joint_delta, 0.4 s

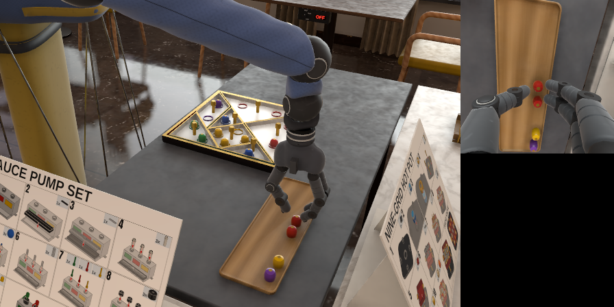R joints 78 66 -103 86 -64 -6 130, 715 -634 55, 5 -2 -100, 94 -35 5, 27, tips 0 -25 176, 15 24 178, -15 24 178. Torso joints 830. Base. Camera 589 -1496 737, -3 85 -53, 100 5 2

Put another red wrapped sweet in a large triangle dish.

R485491493486521500496492t500504500i500497500m500496500 B500500500
